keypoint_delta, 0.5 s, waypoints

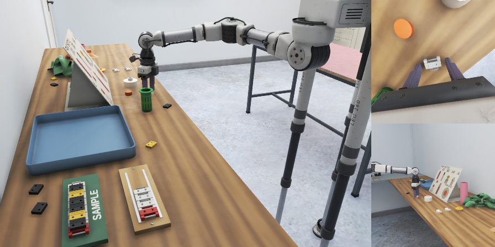R -165 481 1309, 0 100 1, 32 0 95, 59. Base. Camera 501, 0 44 90, 100 0 0

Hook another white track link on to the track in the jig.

R500499500509500528490500472
